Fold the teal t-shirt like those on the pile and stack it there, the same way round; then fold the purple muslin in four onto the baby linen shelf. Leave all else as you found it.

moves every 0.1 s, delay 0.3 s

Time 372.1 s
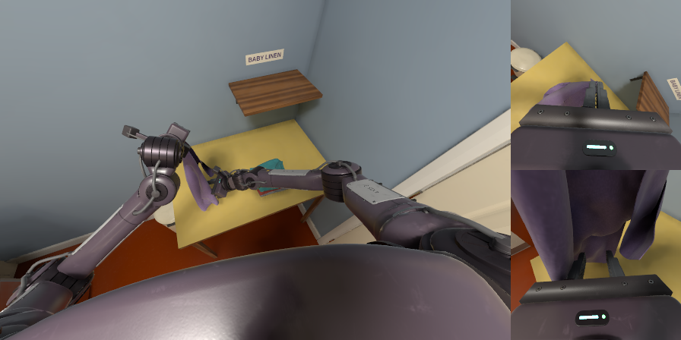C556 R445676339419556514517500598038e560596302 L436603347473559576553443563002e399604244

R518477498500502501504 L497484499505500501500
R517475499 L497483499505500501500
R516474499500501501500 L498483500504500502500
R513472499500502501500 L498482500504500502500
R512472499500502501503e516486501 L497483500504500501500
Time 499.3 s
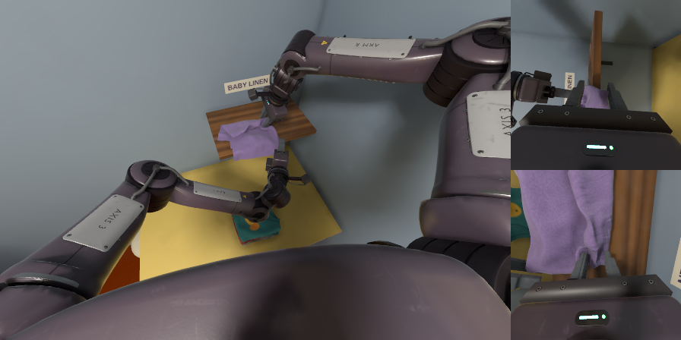C556 R509612379474593527468465588030e581530311 L525622356515510598499599490049e443582289

R497490497500500500503e495494500 L499504498
R497490497500500500504 L499502497
R497489498 L499501495
R497489498 L499501494
R496488498 L499500491
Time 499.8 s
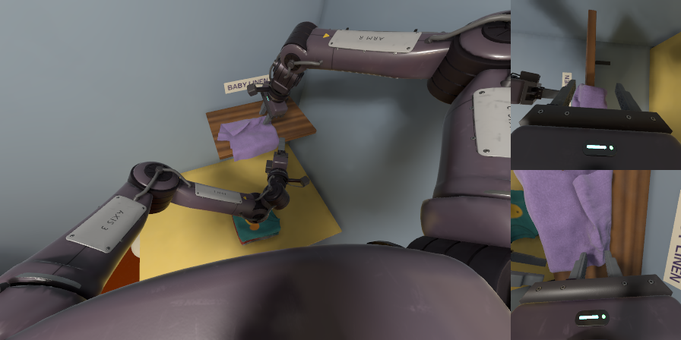C556 R508608378474593527468465588034e580527310 L525624356515511598499599490075e444583289

R495487498500500500504 L499499487
R494486498 L499499484
R494486498 L499499482
R493485498 L499499481
R493485498 L499499481500500500500
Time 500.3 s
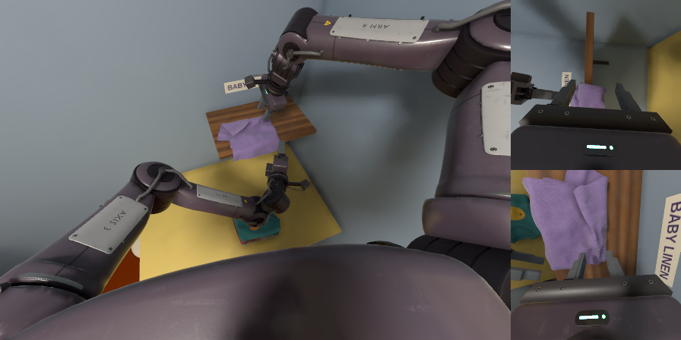C556 R506602378474593527468465588038e579524309 L525625352515511598499599489075e446582289

R496491498 L499499487
R498497498500500500503
hold
hold
hold
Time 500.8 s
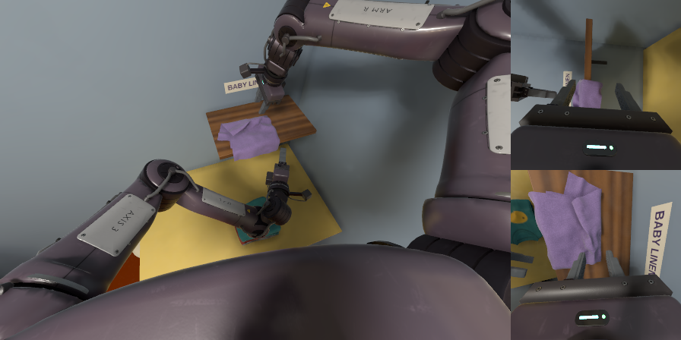C556 R504596378474593527468465588038e577522310 L525625345516511598499599489075e449581290

L499499497
hold
hold
hold
hold
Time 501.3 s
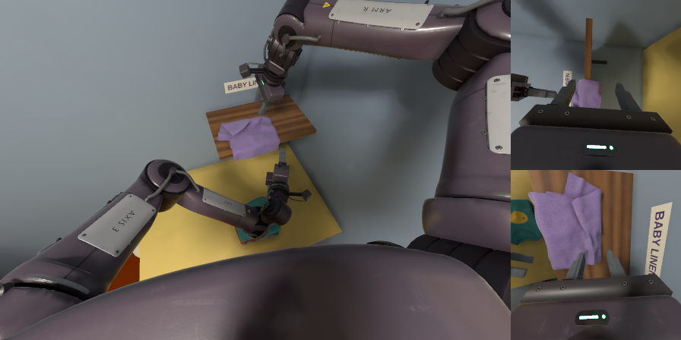C556 R503596378474593527468465588041e577522309 L525625344515511598499599489075e450582290

hold
R499499499
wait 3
B497503498
B491511492
B481522483
B473533475
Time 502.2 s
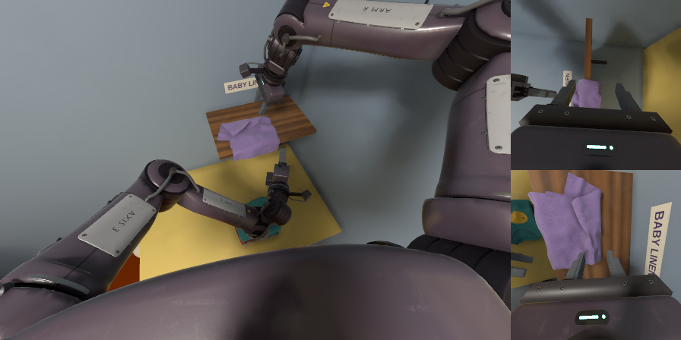C557 R503596378474593527468465588041e577522309 L525625344515511598499599489075e449582289

B467540470
B464543468
B465542468
B469538471
B475530477
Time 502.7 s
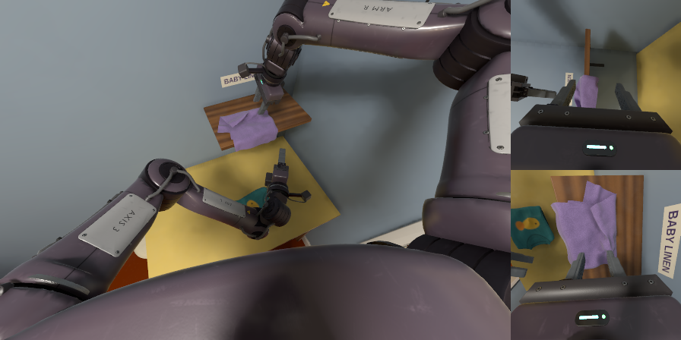C556 R503595377474593527468465588041e577522309 L524625344516511598499599489075e450581290

B484520484
B494508493
hold
hold
hold
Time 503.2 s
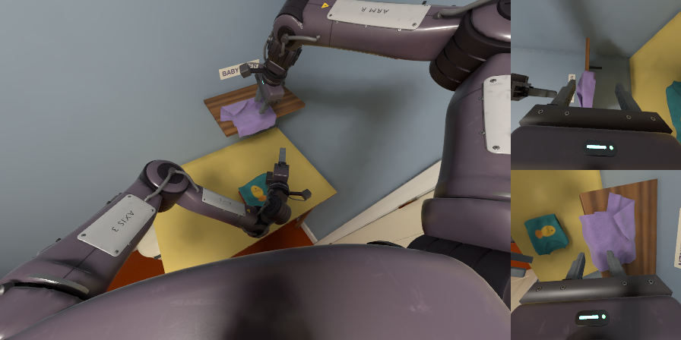C556 R504595380474593527468465588041e578523312 L525625346515511598499599490075e450582292

hold
hold
hold
hold
hold
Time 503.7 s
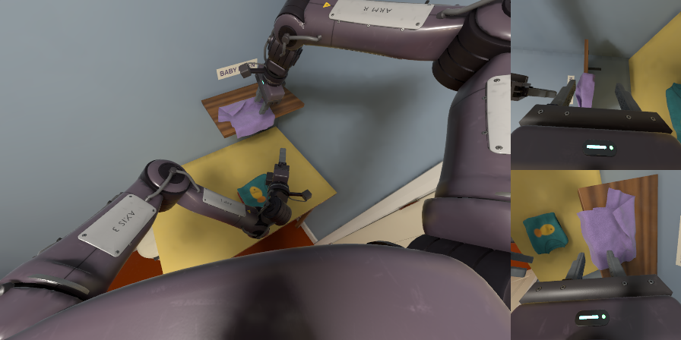C557 R503596378474593527468465588041e577522309 L524625344515511598499599489075e449581289

hold
R502500498502500500503 L496499499
R503499496505500500508 L492499498500499500500e491505498
R503499495506500500500 L489498498e490507497
R504500495506500500510 L488499498500498500500e489507497
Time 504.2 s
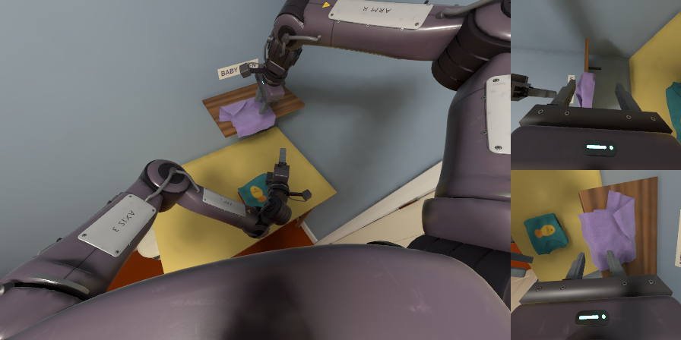C557 R504596378474592528468464588041e578522309 L524625344515511598499599489075e449581289

R505501496506500500500 L488499499e487511494
R506502497507500501506 L488499501500498500503e484517491
R507503497508500501500 L488499501e482520488
R507503497508499500506 L487499501501498500500e482521486
R506502497508499500500 L486499501501498500500e485515488
